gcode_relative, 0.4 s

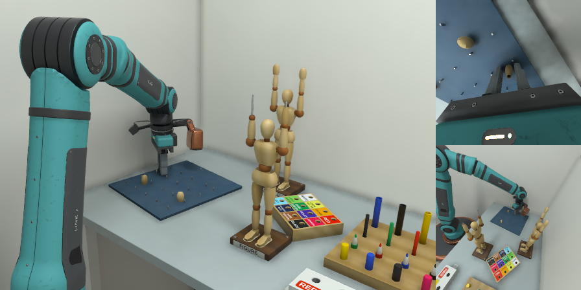R 649 333 27, 0 0 -100, 50 87 0, 26. Camera -200 -627 577, 71 61 -34, 66 -75 2

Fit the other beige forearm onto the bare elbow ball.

G91 G1 X-0.2 Y0.4 Z-0.6 A0.0 B0.0 C0.0 S0.5
